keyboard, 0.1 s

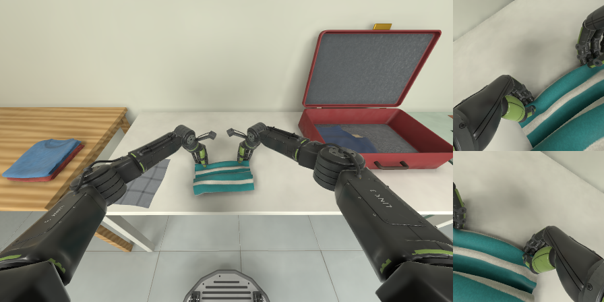R 67 607 515, -20 93 -32, 1 32 95, 2, tips 17 43 121, 21 59 124, 4 60 124, -12 57 122, -28 59 110. L -104 604 497, 20 93 -32, -1 -32 -95, 7, tips 16 -36 124, 21 -57 126, 4 -58 125, -12 -57 122, -27 -59 109. Base. Head 0 46. Camera 626, 0 72 69, 100 0 0

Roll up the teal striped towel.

R> r1 s1 x1 thumb 0 0 -1 index 0 -1 0 middle 0 -1 0 L> r1 s1 k1 x7 thumb 1 -15 -8 index -1 8 -4 middle 0 6 -2 ring 0 1 0 little 0 1 0
